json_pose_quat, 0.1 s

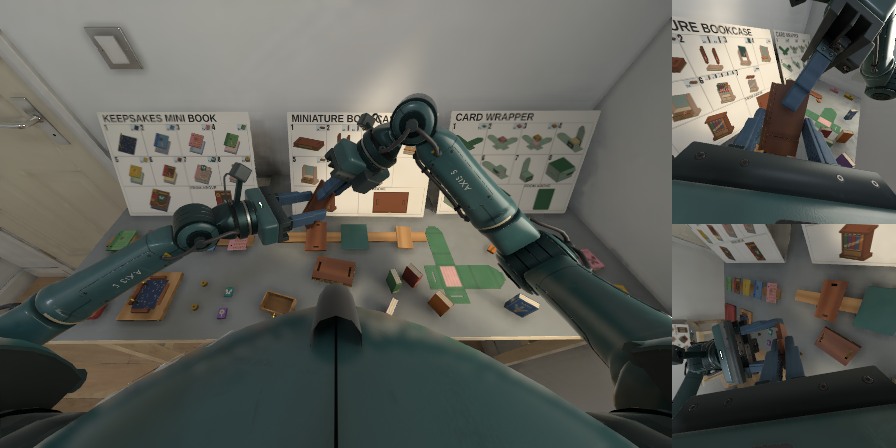R 444 22 232, 6 65 -76, 39 -71 -58, 6. L 435 48 212, 49 -84 -25, -86 -50 0, 52. Base. Head 0 50. Camera 107 0 539, 65 0 -76, 0 -100 0
{"right": {"position": [0.444, 0.022, 0.232], "rotation": [0.334, -0.920, -0.179, -0.098], "gripper": 0.006}, "left": {"position": [0.435, 0.048, 0.212], "rotation": [0.306, 0.685, -0.393, 0.532], "gripper": 0.052}, "base": [0.000, 0.000, 0.000], "head": [0.000, 0.868]}

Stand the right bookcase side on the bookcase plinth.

{"right": {"gripper": 0.000}, "left": {"gripper": 0.066}}
